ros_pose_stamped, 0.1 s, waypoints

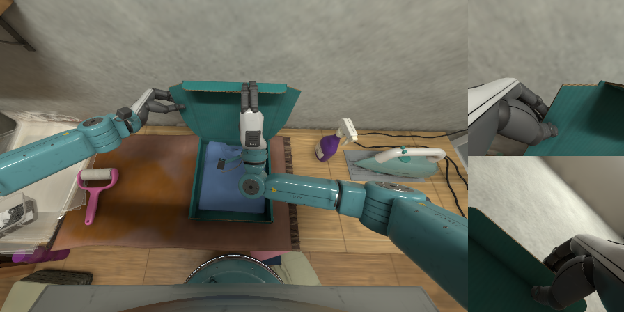R 615 -32 380, 100 1 1, -1 0 100, 19, tips 15 32 124, 22 66 125, 6 66 125. L 658 162 290, 24 -87 -42, -97 -26 -1, 0, tips 14 -41 124, 22 -52 124, 2 -54 126. Base. Head 0 65. Camera 284 0 726, 42 0 -91, 0 -100 0
right_pose: {position: {x: 0.6145, y: -0.0324, z: 0.3796}, orientation: {x: 0.496, y: 0.501, z: 0.504, w: 0.500}}
right_gripper: {position: 0.0191}
right_thumb: {thumb_x: 0.0153, thumb_y: 0.0319, thumb_z: 0.1239}
right_index: {index_x: 0.0220, index_y: 0.0664, index_z: 0.1252}
right_middle: {middle_x: 0.0059, middle_y: 0.0657, middle_z: 0.1248}
left_pose: {position: {x: 0.6584, y: 0.1617, z: 0.2895}, orientation: {x: 0.668, y: -0.516, z: 0.428, w: 0.324}}
left_gripper: {position: 0.0000}
left_thumb: {thumb_x: 0.0144, thumb_y: -0.0408, thumb_z: 0.1243}
left_index: {index_x: 0.0216, index_y: -0.0517, index_z: 0.1243}
left_middle: {middle_x: 0.0024, middle_y: -0.0542, middle_z: 0.1262}
base: {forward: 0.0000, left: 0.0000, turn_left: 0.000}
head: {pan: 0.002, tilt: 1.136}

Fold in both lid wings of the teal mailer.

right_pose: {position: {x: 0.6142, y: -0.0314, z: 0.3783}, orientation: {x: 0.501, y: 0.505, z: 0.498, w: 0.496}}
right_gripper: {position: 0.0148}
right_thumb: {thumb_x: 0.0150, thumb_y: 0.0320, thumb_z: 0.1239}
right_index: {index_x: 0.0219, index_y: 0.0630, index_z: 0.1248}
right_middle: {middle_x: 0.0049, middle_y: 0.0587, middle_z: 0.1238}
left_pose: {position: {x: 0.6591, y: 0.1614, z: 0.2900}, orientation: {x: 0.669, y: -0.514, z: 0.427, w: 0.325}}
left_thumb: {thumb_x: 0.0231, thumb_y: -0.0749, thumb_z: 0.1062}
left_index: {index_x: 0.0190, index_y: -0.0327, index_z: 0.1141}
left_middle: {middle_x: 0.0053, middle_y: -0.0378, middle_z: 0.1168}
base: {forward: 0.0000, left: -0.0001, turn_left: 0.000}
head: {pan: 0.005, tilt: 1.136}
